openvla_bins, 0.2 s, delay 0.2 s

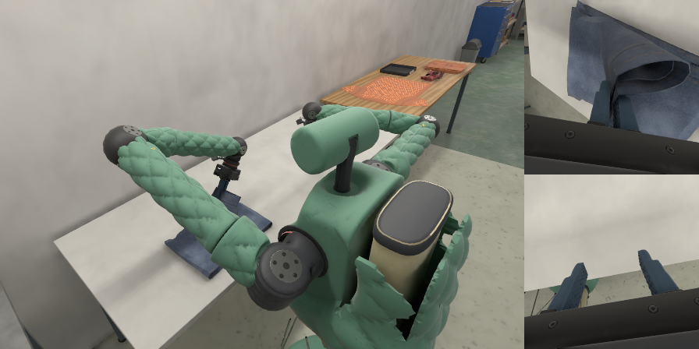R 234 -111 1520, 4 83 55, 67 -44 60, 67. L -177 81 1312, -34 93 12, 57 11 81, 7. Base. Camera 955, -5 -83 -56

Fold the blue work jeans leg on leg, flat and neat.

128 128 128 128 128 128 155 128 128 128 127 127 129 10 128 128 128
